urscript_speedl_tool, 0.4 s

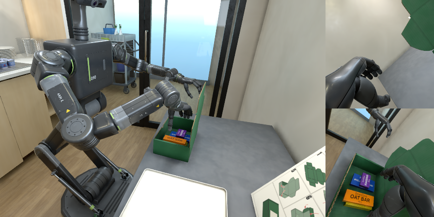R 84 405 715, 7 99 12, 54 -14 83, 96, tips 15 -12 123, 21 106 124, 4 106 126, -13 107 122, -28 104 102. L 231 410 1087, 50 79 -36, -63 62 47, 54, tips 15 -12 124, 21 -81 125, 4 -82 125, -12 -82 122, -28 -84 109. Base. Camera 557, 2 43 90, 100 -5 0

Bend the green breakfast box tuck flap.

speedl(in_tool([0.017, 0.013, 0.002, 0.00, 0.02, -0.13]), a=5) # right
rq_move(0) # right
set_thumb([0.000, 0.000, 0.000]) # right
set_index([0.000, 0.000, 0.000]) # right
set_middle([0.000, 0.000, 0.000]) # right
set_ring([0.000, 0.000, 0.000]) # right
set_little([0.000, 0.000, 0.000]) # right
speedl(in_tool([0.000, 0.001, -0.001, 0.00, 0.00, 0.00]), a=5) # left
rq_move(110) # left
set_thumb([0.000, 0.000, 0.000]) # left
set_index([0.000, 0.000, 0.000]) # left
set_middle([0.000, 0.000, 0.000]) # left
set_ring([0.000, 0.000, 0.000]) # left
set_little([0.000, 0.000, 0.000]) # left
set_base([0.018, 0.052, -0.139])
